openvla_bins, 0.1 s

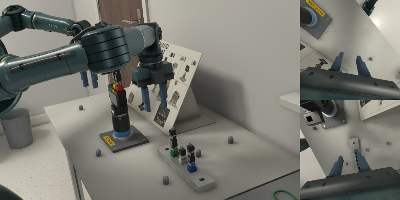R 17 15 1064, 11 93 36, 90 -24 36, 42. L -227 -60 1387, 10 93 35, -81 -13 57, 40. Base. Camera 567, -10 -93 -36

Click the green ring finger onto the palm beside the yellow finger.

137 136 124 128 128 128 98 128 128 128 128 128 128 92 128 128 128
